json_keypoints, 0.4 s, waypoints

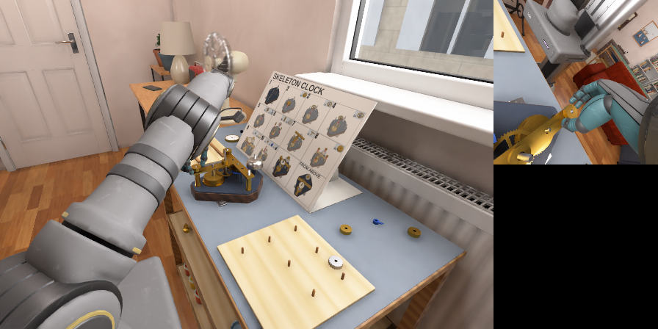R 316 372 91, 0 0 -100, -94 -35 0, 29, tips 12 18 104, 20 60 106, 5 60 105. Base. Camera 158 -196 428, 41 76 -50, 88 -47 1
{"arm": {"points": [316.8, 372.2, 210.5, 339.5, 380.6, 90.4, 293.3, 363.4, 90.6], "thumb": [12.4, 18.1, 104.5], "index": [20.3, 59.9, 105.5], "middle": [5.3, 60.2, 104.8]}, "base": [0.0, 0.0, 0.000]}

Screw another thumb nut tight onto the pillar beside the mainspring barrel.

{"arm": {"points": [316.7, 372.1, 209.4, 334.5, 377.8, 89.3, 298.3, 365.7, 89.4], "thumb": [12.5, 19.6, 104.6], "index": [20.4, 50.0, 105.6], "middle": [5.2, 51.8, 105.6]}}
